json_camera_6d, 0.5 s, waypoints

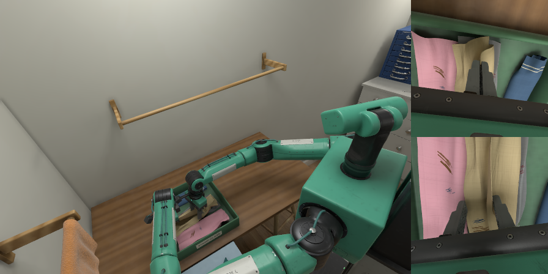R -47 378 1011, 0 88 47, -68 -34 64, 42. L -152 392 960, 6 71 70, -48 -59 65, 2. Base. Camera 1730, -13 -79 -60
{"right": {"position": [-0.047, 0.378, 1.011], "rotation": [-0.730, 0.322, -0.603, -0.683, -0.345, 0.644], "gripper": 0.042}, "left": {"position": [-0.152, 0.392, 0.960], "rotation": [-0.878, 0.371, -0.304, -0.476, -0.594, 0.649], "gripper": 0.002}, "base": [0.000, 0.000, 0.000]}

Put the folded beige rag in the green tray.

{"right": {"position": [-0.007, 0.362, 1.030], "rotation": [-0.695, 0.496, -0.520, -0.687, -0.243, 0.685], "gripper": 0.042}, "left": {"position": [-0.152, 0.392, 0.960], "rotation": [-0.877, 0.371, -0.304, -0.476, -0.594, 0.649], "gripper": 0.003}, "base": [0.000, 0.000, 0.000]}
